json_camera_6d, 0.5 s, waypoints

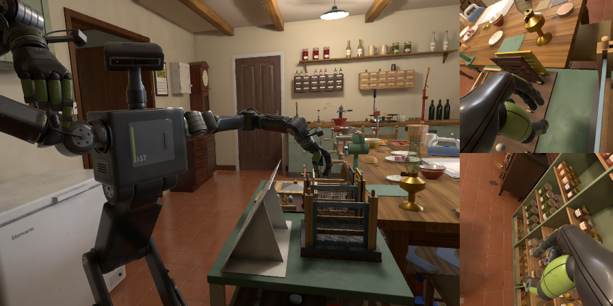R -309 -56 562, 4 98 17, 72 9 -69, 22, tips 15 21 124, 15 72 125, 6 43 74, -10 40 66, -21 39 60. L 370 82 1240, 6 100 6, -89 8 -45, 22, tips 15 -28 124, 24 -66 126, 7 -65 125, -10 -40 66, -21 -39 59. Base. Camera 514, -4 -98 -17
{"right": {"position": [-0.309, -0.056, 0.562], "rotation": [0.694, -0.154, 0.704, 0.719, 0.089, -0.689], "gripper": 0.022, "thumb": [0.015, 0.021, 0.124], "index": [0.015, 0.072, 0.125], "middle": [0.006, 0.043, 0.074], "ring": [-0.010, 0.040, 0.066], "little": [-0.021, 0.039, 0.060]}, "left": {"position": [0.370, 0.082, 1.240], "rotation": [0.458, 0.030, -0.888, -0.887, 0.084, -0.454], "gripper": 0.022, "thumb": [0.015, -0.028, 0.124], "index": [0.024, -0.066, 0.126], "middle": [0.007, -0.065, 0.125], "ring": [-0.010, -0.040, 0.066], "little": [-0.021, -0.039, 0.059]}, "base": [0.000, 0.000, 0.000]}

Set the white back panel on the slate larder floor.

{"right": {"position": [-0.310, -0.057, 0.563], "rotation": [0.694, -0.152, 0.704, 0.719, 0.089, -0.690], "gripper": 0.022, "thumb": [0.015, 0.021, 0.124], "index": [0.015, 0.072, 0.125], "middle": [0.006, 0.043, 0.075], "ring": [-0.010, 0.040, 0.066], "little": [-0.021, 0.039, 0.060]}, "left": {"position": [0.386, 0.064, 1.410], "rotation": [-0.113, 0.152, -0.982, -0.994, -0.013, 0.113], "gripper": 0.022, "thumb": [0.015, -0.028, 0.125], "index": [0.024, -0.065, 0.126], "middle": [0.007, -0.065, 0.125], "ring": [-0.010, -0.040, 0.066], "little": [-0.021, -0.039, 0.059]}, "base": [0.000, 0.000, 0.000]}
